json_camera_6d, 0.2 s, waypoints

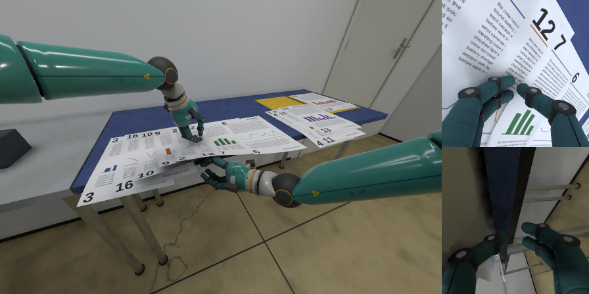R -46 69 452, -80 -10 59, 22 87 44, 18, tips 0 -18 146, 12 17 147, -12 17 147. L -81 -44 533, 24 54 81, 49 -79 38, 2, tips 0 10 145, 12 -9 147, -12 -9 147. Base. Head 0 35. Camera 1040, 0 -82 -57
{"right": {"position": [-0.046, 0.069, 0.452], "rotation": [0.554, -0.485, 0.676, 0.220, 0.869, 0.444], "gripper": 0.018, "thumb": [0.000, -0.018, 0.146], "index": [0.012, 0.017, 0.147], "middle": [-0.012, 0.017, 0.147]}, "left": {"position": [-0.081, -0.044, 0.533], "rotation": [-0.840, -0.304, 0.450, 0.488, -0.786, 0.380], "gripper": 0.002, "thumb": [0.000, 0.010, 0.145], "index": [0.012, -0.009, 0.147], "middle": [-0.012, -0.009, 0.147]}, "base": [0.000, 0.000, 0.000], "head": [0.000, 0.611]}

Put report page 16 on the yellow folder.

{"right": {"position": [-0.050, 0.047, 0.433], "rotation": [0.552, -0.487, 0.677, 0.219, 0.868, 0.445], "gripper": 0.018, "thumb": [0.000, -0.018, 0.146], "index": [0.012, 0.017, 0.147], "middle": [-0.012, 0.017, 0.146]}, "left": {"position": [-0.081, -0.043, 0.534], "rotation": [-0.840, -0.303, 0.450, 0.488, -0.786, 0.380], "gripper": 0.004, "thumb": [0.000, 0.011, 0.145], "index": [0.012, -0.010, 0.146], "middle": [-0.012, -0.010, 0.147]}, "base": [0.000, 0.000, 0.000], "head": [0.001, 0.611]}
